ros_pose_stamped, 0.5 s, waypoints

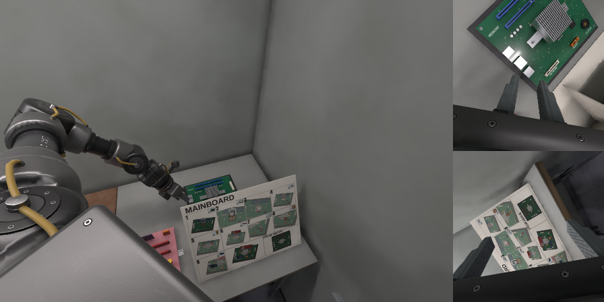R 327 -127 980, 67 53 -51, -51 -16 -84, 110. L 405 462 909, 33 -24 -92, -10 -97 22, 28. Base. Head 34 43. Camera 118 48 1624, 60 41 -69, 57 -82 0
right_pose: {position: {x: 0.3270, y: -0.1271, z: 0.9798}, orientation: {x: -0.743, y: 0.451, z: -0.171, w: 0.464}}
right_gripper: {position: 0.1100}
left_pose: {position: {x: 0.4050, y: 0.4622, z: 0.9094}, orientation: {x: 0.978, y: -0.030, z: 0.170, w: 0.116}}
left_gripper: {position: 0.0279}
base: {forward: 0.0000, left: 0.0000, turn_left: 0.000}
head: {pan: 0.602, tilt: 0.758}

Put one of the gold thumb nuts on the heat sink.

right_pose: {position: {x: 0.3271, y: -0.1274, z: 0.9797}, orientation: {x: -0.742, y: 0.451, z: -0.173, w: 0.465}}
left_pose: {position: {x: 0.2667, y: 0.5248, z: 0.9079}, orientation: {x: 0.948, y: 0.287, z: 0.084, w: 0.111}}
base: {forward: 0.0006, left: 0.0000, turn_left: -0.001}
head: {pan: 0.596, tilt: 0.758}
